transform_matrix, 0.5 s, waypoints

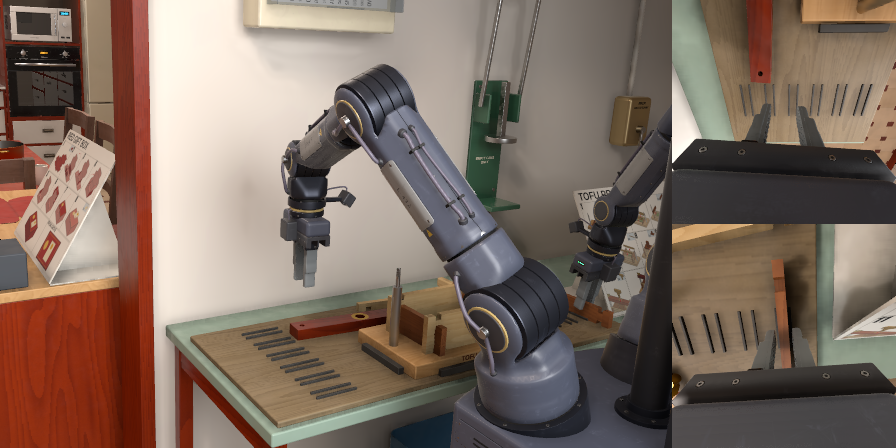R 397 -386 847, 21 0 -98, 0 -100 0, 21. L 535 254 954, 0 0 -100, -100 10 0, 33. Base. Camera -591 919 1402, 81 -53 -25, -53 -84 5
right matrix: 0.978 -0.004 0.206 0.397 -0.004 -1.000 -0.003 -0.386 0.206 0.002 -0.978 0.847; gripper: 0.021
left matrix: -0.098 -0.995 0.003 0.535 -0.995 0.098 -0.002 0.254 0.002 -0.004 -1.000 0.954; gripper: 0.033
base: 0.000 0.000 0.000

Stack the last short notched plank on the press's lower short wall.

right matrix: 0.978 -0.005 0.208 0.397 -0.004 -1.000 -0.003 -0.386 0.208 0.002 -0.978 0.864; gripper: 0.000
left matrix: -0.098 -0.995 0.003 0.535 -0.995 0.098 -0.003 0.254 0.002 -0.003 -1.000 0.954
